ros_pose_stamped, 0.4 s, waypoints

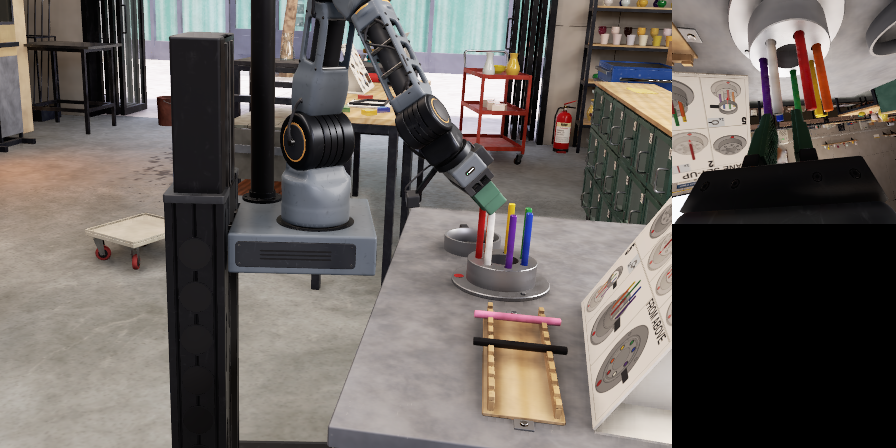R 363 -217 1012, 68 10 -72, -16 99 -1, 21. Base. Camera 60 -1481 1330, 3 96 -28, 100 -2 3
pose: {position: {x: 0.3633, y: -0.2174, z: 1.0118}, orientation: {x: -0.074, y: 0.925, z: 0.024, w: 0.371}}
gripper: {position: 0.0205}
base: {forward: 0.0000, left: 0.0000, turn_left: 0.000}

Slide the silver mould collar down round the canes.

pose: {position: {x: 0.3675, y: -0.1716, z: 1.0389}, orientation: {x: -0.182, y: 0.933, z: 0.003, w: 0.311}}
gripper: {position: 0.0335}
base: {forward: 0.0001, left: 0.0000, turn_left: 0.000}
